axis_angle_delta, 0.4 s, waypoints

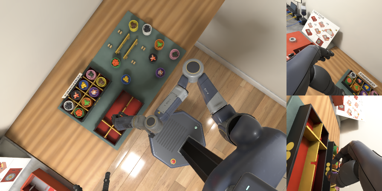R 519 49 95, 65 -15 -75, 36 92 14, 11, tips 15 29 124, 15 65 125, 7 44 70, -10 41 64, -22 40 56. L 436 246 412, 66 -45 -60, -53 -84 4, 96, tips 15 12 123, 21 -106 124, 4 -106 125, -13 -107 122, -28 -104 102. Camera 450 -70 1060, 2 -5 -100, -82 -57 1

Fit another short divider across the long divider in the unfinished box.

right position: 6.8 -13.0 0.0; rotation: 0.03 0.07 -1.00 28.6; thumb: 0.0 0.0 0.0; index: 0.0 0.0 0.0; middle: 0.0 0.0 0.4; ring: 0.0 0.0 0.2; little: 0.1 -0.1 0.3
left position: 0.0 0.0 0.0; rotation: -0.10 0.21 0.97 0.1
